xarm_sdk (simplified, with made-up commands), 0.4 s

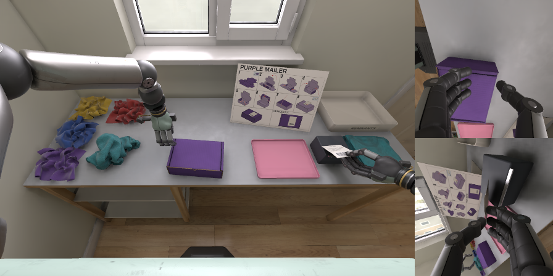R 486 -547 909, 81 34 -49, -45 -18 -87, 0, tips 0 -4 146, 23 13 147, 0 12 148, -23 13 147. L 595 158 889, 0 -10 -99, 100 -4 0, 45, tips 0 32 145, 23 -30 146, 0 -30 146, -23 -31 147. Base. Head 0 52. Camera 129 -3 1480, 61 0 -79, 0 -100 0
right.set_servo_cartesian([485.8, -546.5, 909.1, -119.1, 0.5, -67.7])
right.set_gripper_position(0)
right.move_thumb(0.0, -4.4, 146.3)
right.move_index(23.0, 12.7, 146.7)
right.move_middle(0.0, 12.1, 148.3)
right.move_ring(-23.0, 13.1, 146.5)
left.set_servo_cartesian([595.4, 157.7, 888.9, 179.8, 5.8, 87.8])
left.set_gripper_position(300)
left.move_thumb(0.0, 31.9, 145.1)
left.move_index(23.0, -30.1, 146.4)
left.move_middle(0.0, -30.4, 146.3)
left.move_ring(-23.0, -30.6, 147.1)
base.move(0.0, 0.0, 0.0)
head.move(-0.1, 52.0)

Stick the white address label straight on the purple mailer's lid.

right.set_servo_cartesian([487.5, -448.9, 916.8, -122.3, 1.8, -67.3])
right.move_thumb(0.0, -10.3, 142.8)
right.move_index(23.0, 12.6, 146.7)
right.move_middle(0.0, 3.1, 144.3)
right.move_ring(-23.0, 13.0, 146.5)
left.set_servo_cartesian([595.5, 157.8, 888.9, 179.8, 5.8, 87.8])
left.set_gripper_position(305)
left.move_thumb(0.0, 32.7, 145.3)
left.move_index(23.0, -30.1, 146.5)
left.move_middle(0.0, -30.3, 146.4)
left.move_ring(-23.0, -30.9, 147.3)
base.move(0.1, -0.1, 0.0)
head.move(-0.2, 51.9)
